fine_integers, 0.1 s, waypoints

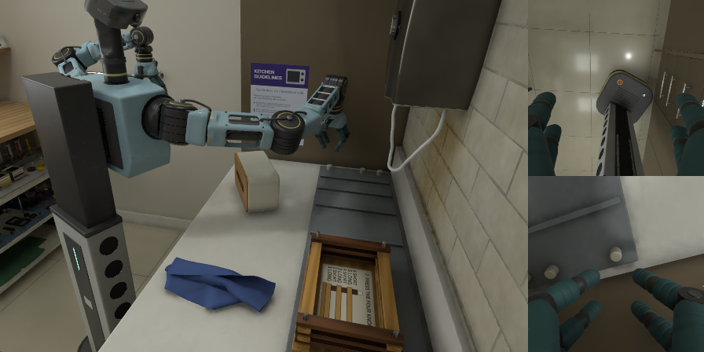R 610 -400 113, 22 5 -97, -17 99 1, 30, tips 18 -23 131, 19 23 131, -19 23 131, -19 -23 131. L 323 260 221, 0 0 -100, 48 -88 0, 112, tips 19 66 131, 19 -66 131, -19 -66 131, -19 66 131. Base. Camera -467 -932 563, 71 55 -45, 62 -78 2
61011,-39992,11276,-2423,29011,497,3009,1848,-2294,13104,1857,2336,13102,-1857,2324,13073,-1857,-2334,13104,32290,26049,22150,-30432,-7741,51,11170,1855,6610,13104,1857,-6606,13105,-1857,-6606,13105,-1857,6614,13101,0,0,0

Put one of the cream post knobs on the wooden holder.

62990,-39004,7008,-2769,28827,361,3019,1848,-2250,13099,1857,2258,13092,-1857,2245,13063,-1857,-2256,13094,32243,25983,22168,-30444,-7747,65,11170,1855,6610,13104,1857,-6606,13105,-1857,-6605,13105,-1857,6614,13101,53,24,2
